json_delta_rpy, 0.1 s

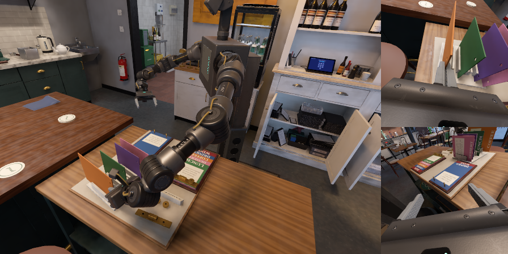R 506 -51 1003, -23 91 -35, 96 26 4, 110. L 590 618 982, 61 -58 -53, -69 -73 0, 2. Base. Camera 405 1101 1546, -15 -84 -52, -99 14 6

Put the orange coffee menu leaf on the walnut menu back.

{"left": {"position": {"x": 0.6, "y": -0.5, "z": 16.3}, "rotation": {"roll": -0.1, "pitch": 0.0, "yaw": 0.1}, "grip": 0.00}}
